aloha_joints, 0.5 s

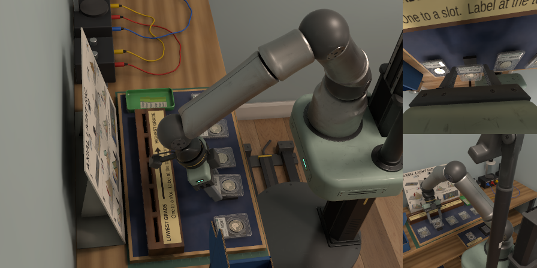R joints -46 35 -29 101 26 77 7, 413 221 886, -46 2 -89, -3 -100 0, 62. Torso joints 447. Camera 643 1015 2043, -15 -63 -76, -99 14 7
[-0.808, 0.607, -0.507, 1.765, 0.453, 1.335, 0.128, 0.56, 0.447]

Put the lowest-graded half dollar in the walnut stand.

[-0.978, 0.435, -0.573, 1.874, 0.340, 1.035, 0.265, 0.47, 0.447]
